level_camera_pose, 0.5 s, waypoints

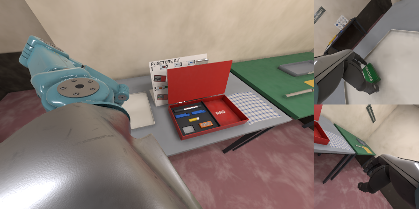R 539 406 -28, 27 94 21, 73 -34 59, 37, tips 15 21 124, 21 73 125, 4 73 125. L -280 556 397, 0 100 0, 99 0 12, 50, tips 15 -2 124, 15 -91 126, 6 -44 74. Base. Head 57 49. Camera 581, 0 75 66, 100 0 0
R635602243527594521573466559037t500500500i500500500m500500500 L430639349500600500599500512050t500500500i500500500m500500500 B500500500 E500500

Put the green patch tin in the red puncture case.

L430639349500600500599500512042t500494500i500504500 E499500
